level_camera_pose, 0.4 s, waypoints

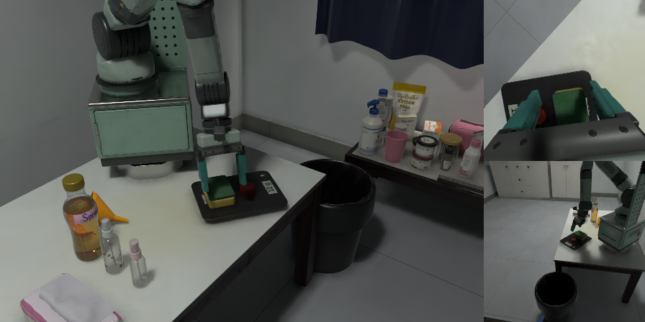R -46 592 874, 10 94 -33, -95 -1 -30, 82. Camera 1099, 0 52 85, 100 1 0
R489648469510594467405499470082

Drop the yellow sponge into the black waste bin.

R489650469510594467405500470082
